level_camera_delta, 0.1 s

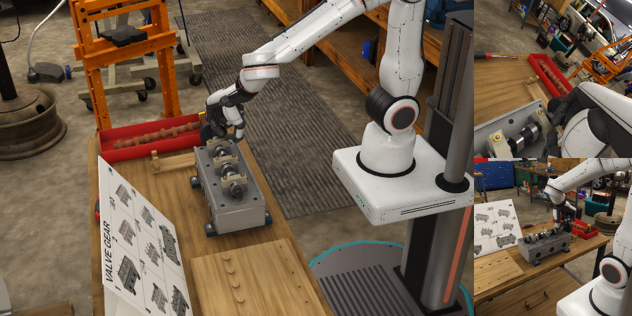R -71 807 1290, 2 100 1, -67 1 74, 1, tips 24 50 155, 25 84 157, 9 62 104, -14 57 93, -30 55 84. Base. Camera 958, -3 56 83, 100 5 0

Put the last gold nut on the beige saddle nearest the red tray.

R499498502499465502501t500499500i500500500m500500500r500500500l500500500
